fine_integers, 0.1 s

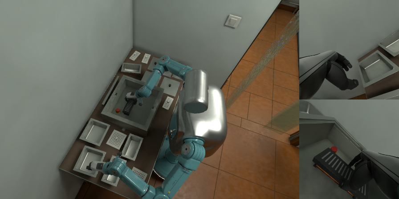R 462 -219 80, 2 0 -100, 97 -25 2, 33, tips 15 13 124, 15 79 125, 6 45 63. L 576 337 208, 20 0 -98, -98 0 -20, 41, tips 15 -19 124, 21 -75 126, 4 -75 125. Base. Camera 322 548 1426, -1 -52 -86, -99 -11 7
46203,-21946,8017,24747,19210,300,3327,1523,1328,12433,1538,7858,12527,620,4451,6318,57577,33725,20770,-21133,21108,-2158,4114,1521,-1864,12426,2129,-7479,12553,391,-7478,12525,0,0,0

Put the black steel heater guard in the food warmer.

46187,-21937,7746,24778,19233,222,1815,1612,3023,12157,1680,6236,12252,620,4453,6309,57584,33720,20758,-21134,21109,-2160,4103,1532,-1856,12428,2123,-7418,12549,394,-7484,12521,5,-2,2
